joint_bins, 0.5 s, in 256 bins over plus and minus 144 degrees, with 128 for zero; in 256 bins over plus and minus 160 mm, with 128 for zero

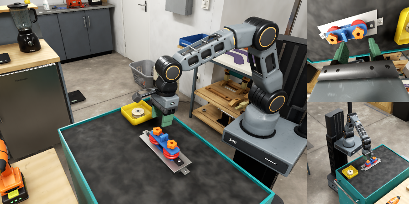R joints 24 19 91 2 64 168, 508 -193 121, 11 -2 -99, -21 -98 -1, 54. Torso joints 503. Base. Camera 975 249 598, -59 -61 -54, -72 69 0

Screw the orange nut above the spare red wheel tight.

130 113 141 133 117 121 255 128 128 128 128
